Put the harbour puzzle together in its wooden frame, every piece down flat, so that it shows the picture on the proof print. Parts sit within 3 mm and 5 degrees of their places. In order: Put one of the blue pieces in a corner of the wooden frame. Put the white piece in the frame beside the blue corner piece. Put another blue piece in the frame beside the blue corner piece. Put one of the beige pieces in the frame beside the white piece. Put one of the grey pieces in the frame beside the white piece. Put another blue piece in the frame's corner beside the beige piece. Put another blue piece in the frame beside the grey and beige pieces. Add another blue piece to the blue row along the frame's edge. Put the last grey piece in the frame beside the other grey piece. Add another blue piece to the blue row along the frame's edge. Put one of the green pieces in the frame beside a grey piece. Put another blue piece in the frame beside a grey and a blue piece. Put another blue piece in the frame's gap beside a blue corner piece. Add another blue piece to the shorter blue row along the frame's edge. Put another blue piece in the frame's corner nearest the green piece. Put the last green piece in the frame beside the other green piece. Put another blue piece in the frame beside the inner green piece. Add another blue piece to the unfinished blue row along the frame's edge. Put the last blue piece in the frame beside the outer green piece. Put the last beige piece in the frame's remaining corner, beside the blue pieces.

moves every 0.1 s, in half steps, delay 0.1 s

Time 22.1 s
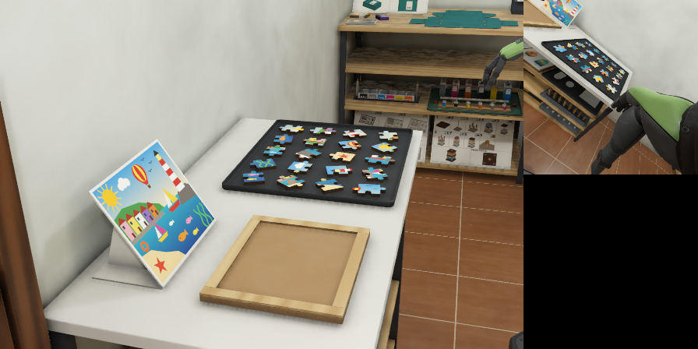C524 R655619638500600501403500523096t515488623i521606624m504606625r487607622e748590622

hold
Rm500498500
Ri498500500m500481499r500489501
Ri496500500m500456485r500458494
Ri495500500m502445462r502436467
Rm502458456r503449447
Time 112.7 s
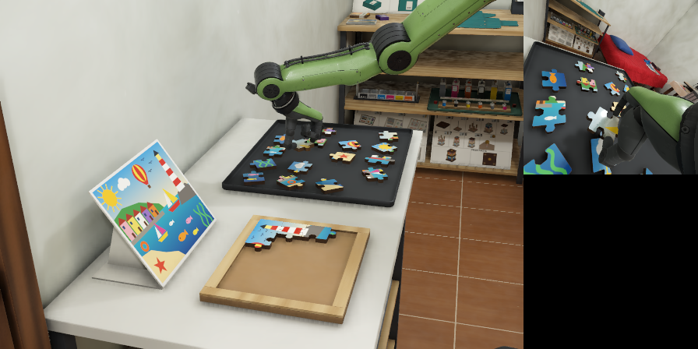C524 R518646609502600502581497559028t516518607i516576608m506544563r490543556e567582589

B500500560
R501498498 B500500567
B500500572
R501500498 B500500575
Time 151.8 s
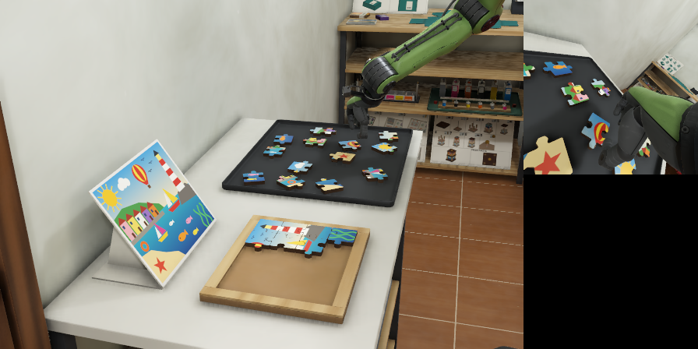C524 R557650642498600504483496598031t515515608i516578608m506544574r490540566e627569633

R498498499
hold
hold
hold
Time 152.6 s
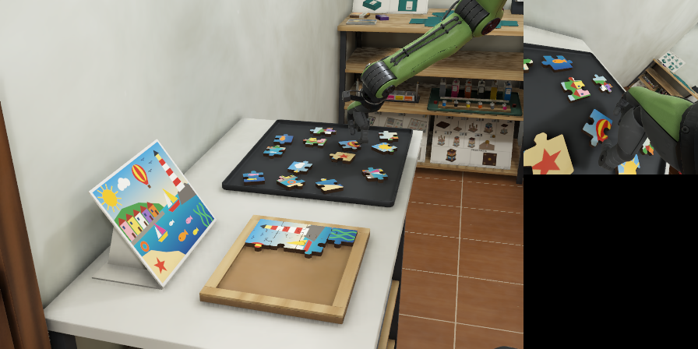C524 R557655642500600502482498598033t515514609i516580611m506544574r490540566e626571631

R500516500
R500510500
hold
R500500500500500500500
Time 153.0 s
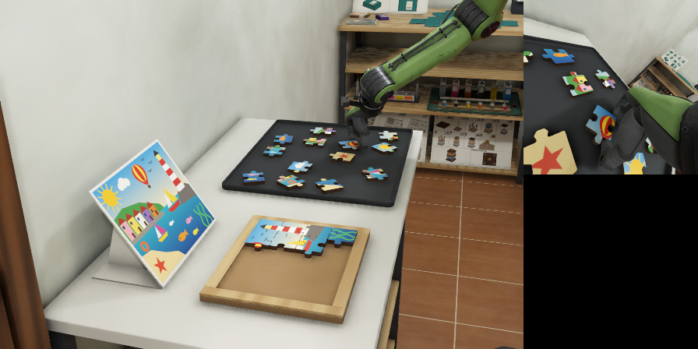C524 R557658642500600500482500598034t515513610i516580611m506544574r490540566e625572629

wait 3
Rt500504497i500496497
Rt501504497
Rt501504497i501496497
Rt501504499i501497499
Rt501505500i501495500
Rt500502499i500497499
Rt500505499i501494498m500500498r500501498
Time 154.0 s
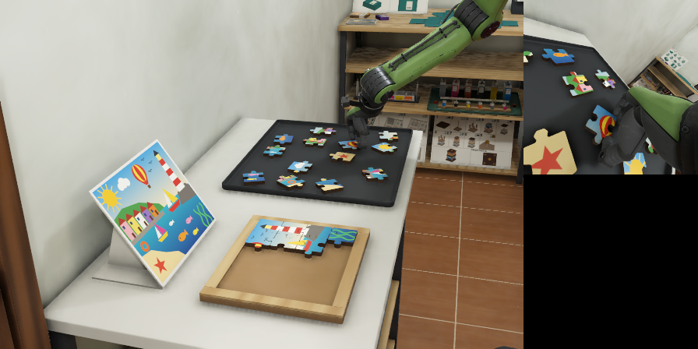C524 R557658642500600500482500598027t517518607i517576608m506544574r490540566e625572629

R500502500t500508498i501491497m500500497r500500497
Rt500509498m500500497
Rm500500497r500500497
Rm500500497r500500497
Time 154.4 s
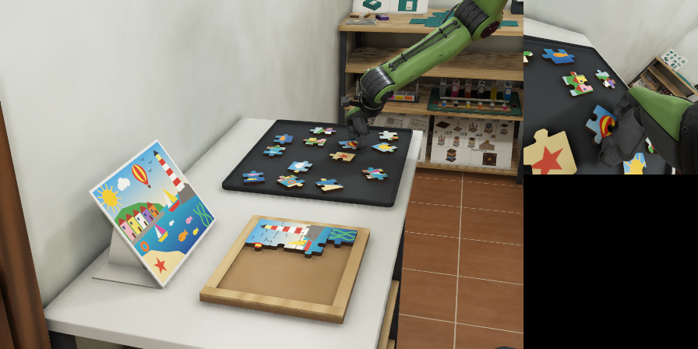C524 R557658642500600500482500598027t517518607i516576608m506544571r490540563e625572629

Rm500500497
Rm500500497r500500497
hold
R503494499m500500497r500501497
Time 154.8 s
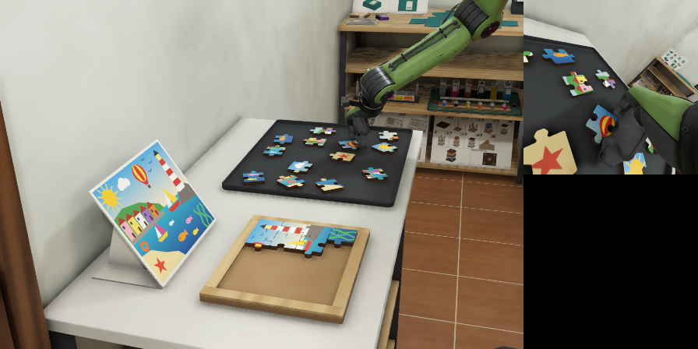C524 R557658642500600500482500598027t517518607i516576608m506544568r490540560e625572629

R503486499502500501500
R502476501504500502500m500500497
R497470501504500502500m500501498r500501499
R471468501506496502500
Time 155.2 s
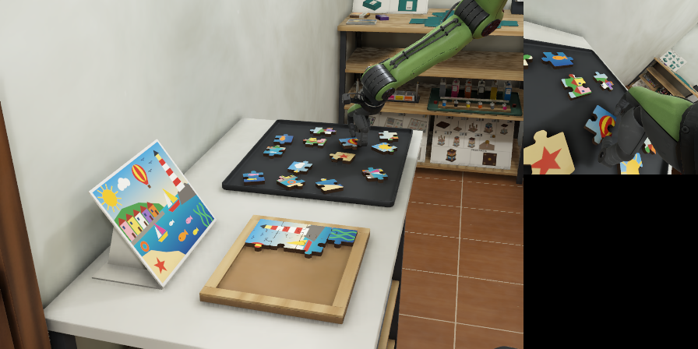C524 R558654642499600502482498598027t517518607i516576608m506544564r490541557e626570632

R442468504504492502500
R414474510504486502500r500501499
R400480513502482501500
R397488514500480500500
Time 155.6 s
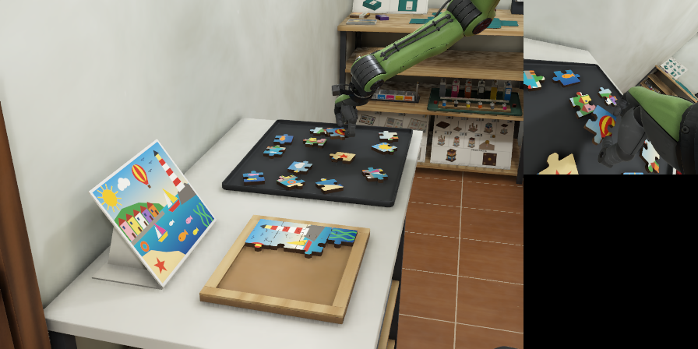C524 R543648644498600505475495597028t517518607i516576608m506545563r490543556e616570630

R401492514500480500500
R419494512499482497500
R442494509501484498500
R470496505
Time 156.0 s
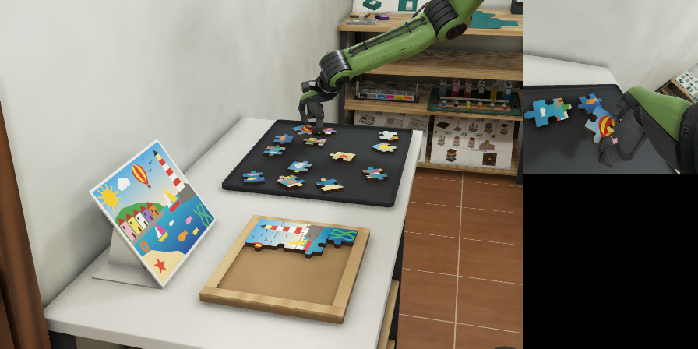C524 R524647647499600504461496592028t517518607i516576608m506545563r490543556e602571623

hold
hold
R502498501
hold
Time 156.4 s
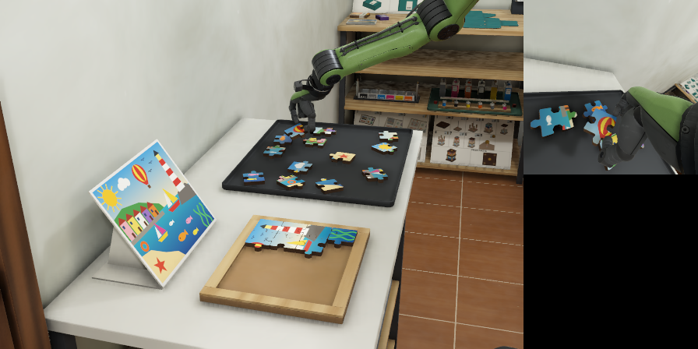C524 R521646647499600504459496591028t517518607i516576608m506545563r490543556e601571623

hold
B500500502
B500500509
B500500520
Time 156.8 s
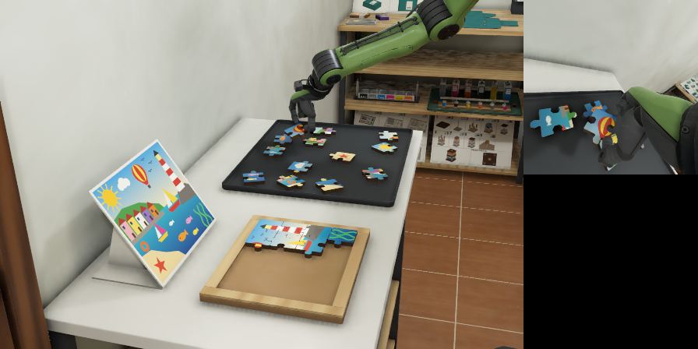C524 R521646647499600504459496591028t517518607i516576608m506545563r490543556e601571623

R499500497 B500500532
B500500542
B500500550
R499498497500498500500 B500500558
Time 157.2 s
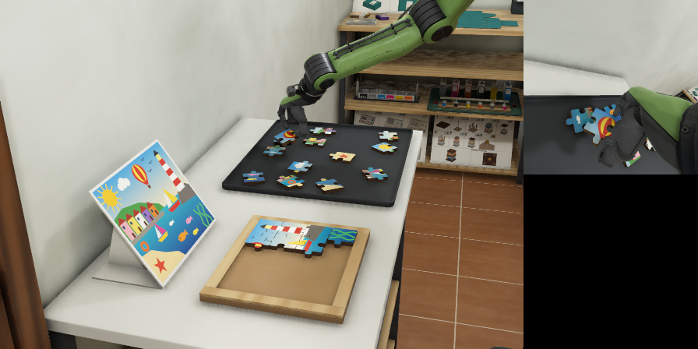C524 R511646631498600504449496586028t517518607i516576608m506545563r490543556e592571614

B500500565
B500500571
R501500498 B500500574
B500500577
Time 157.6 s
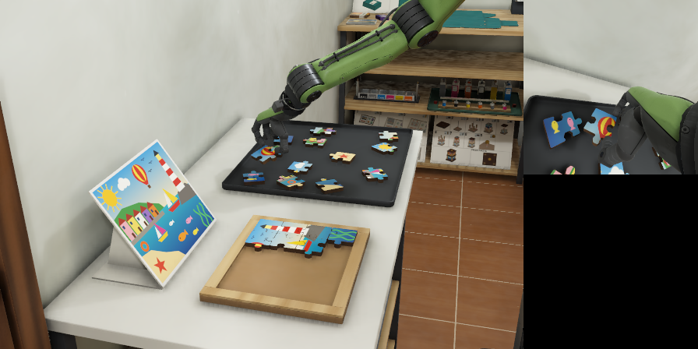C524 R496646598497600504432496574028t517518607i516576608m506545563r490543556e578571598

R501500498 B500500578
B500500578
B500500576
B500500573
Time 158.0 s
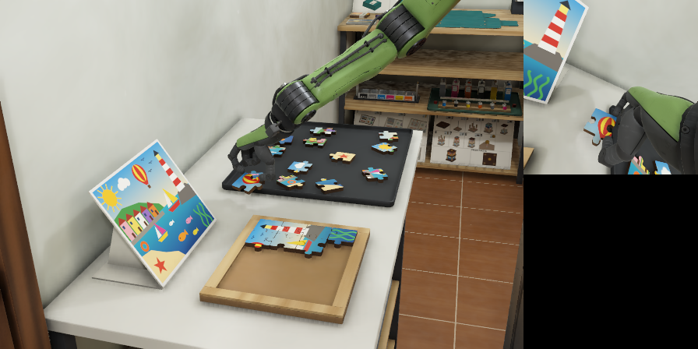C524 R488646557497600503417496555028t517518607i516576608m506545563r490543556e568571576

B500500568
B500500562
B500500554
B500500546
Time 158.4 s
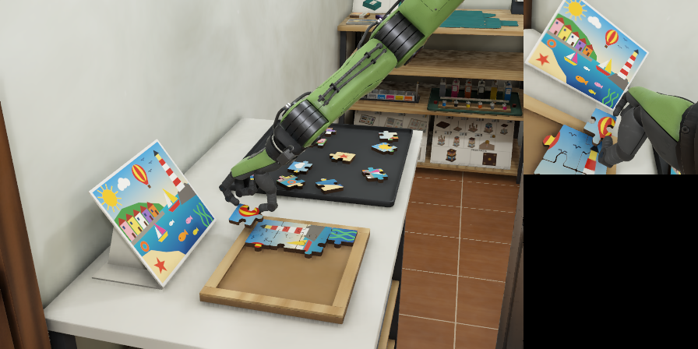C524 R488646525496600502408496539028t517518607i516576608m506545563r490543556e564571562

R499500502t499509497m500500499 B500500537
B500500527
R501500503 B500500516
R500500504500502500500
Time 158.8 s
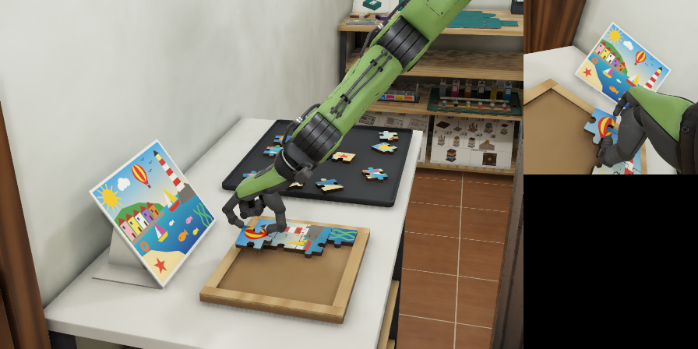C524 R492646504496600502404496528027t516518607i516577608m506545562r490543556e563571549

hold
hold
hold
hold
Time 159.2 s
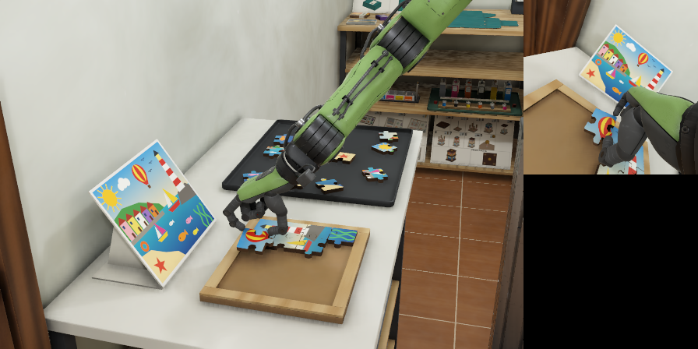C524 R492646504496600502404496528027t516519607i516577608m506545562r490543556e563571549

R498514506496498500500
R497528512493496501500
R498526510494496500500
R498516504
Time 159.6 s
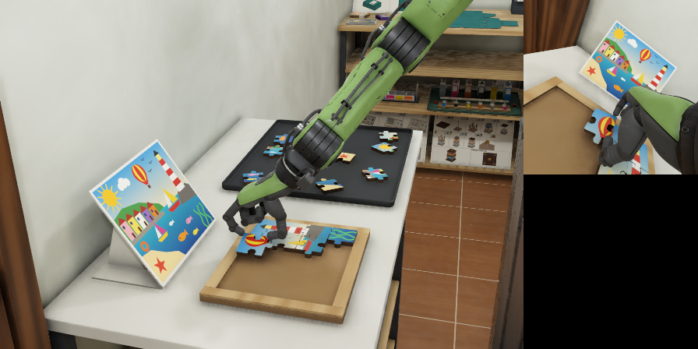C524 R492650505496600499404496527027t516519607i516577608m506545562r490543556e563571550

R500510500498500499500
R501508498
R500504500
R499504502500500500500
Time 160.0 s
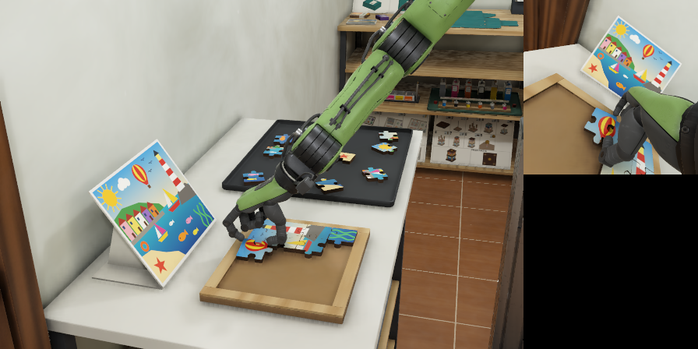C524 R492653505496600497404497526027t516519607i516577608m506545562r490543556e564572548

R499506502
hold
R501504498500500500500
R500504500500502500500
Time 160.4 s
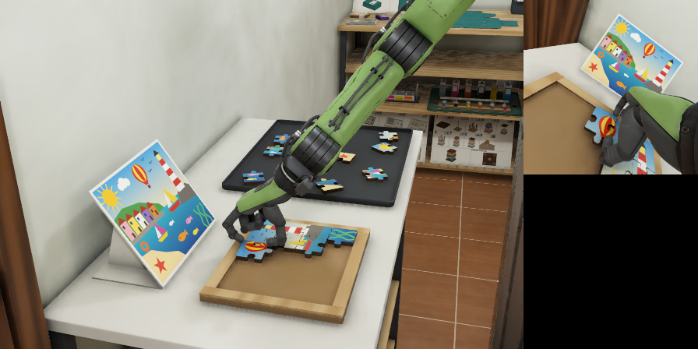C524 R491654506497600497404498526027t516519607i516577608m506545562r490543556e564572547

hold
R502502501
R502502501500500500500
hold
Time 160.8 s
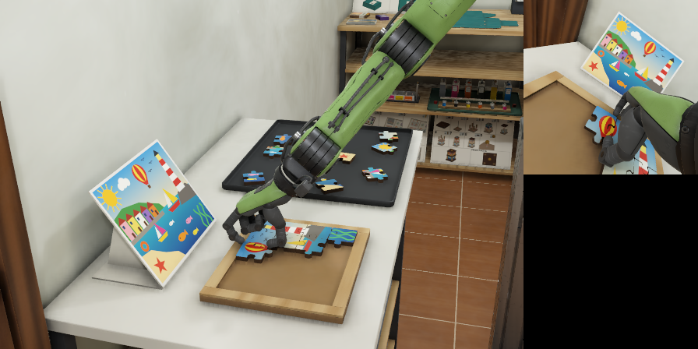C524 R492654506497600497404498527027t516519607i516577608m506545562r490543556e564572547

hold
R500500500t500504499i501495498
Rt501500500i500499500
Rt500499500i500501502
